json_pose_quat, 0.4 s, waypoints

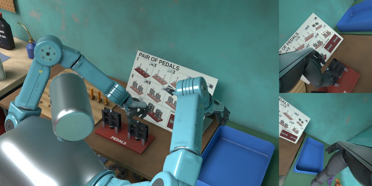R 422 -340 361, 0 0 -100, 97 -26 0, 96, tips 15 -12 123, 21 106 124, 4 106 125. L 494 10 128, 0 0 -100, -99 14 0, 13, tips 17 -27 107, 17 -67 108, 6 -43 74. Base. Camera -293 -671 1067, 61 52 -60, 66 -75 1
{"right": {"position": [0.422, -0.340, 0.361], "rotation": [0.000, -0.793, -0.609, 0.000], "gripper": 0.096, "thumb": [0.015, -0.012, 0.123], "index": [0.021, 0.106, 0.124], "middle": [0.004, 0.106, 0.125]}, "left": {"position": [0.494, 0.010, 0.128], "rotation": [0.001, 0.658, -0.753, -0.002], "gripper": 0.013, "thumb": [0.017, -0.027, 0.107], "index": [0.017, -0.067, 0.108], "middle": [0.006, -0.043, 0.074]}, "base": [0.000, 0.000, 0.000]}

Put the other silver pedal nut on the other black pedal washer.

{"left": {"position": [0.495, 0.040, 0.166], "rotation": [0.000, 0.754, -0.657, 0.000], "thumb": [0.018, -0.026, 0.106]}}
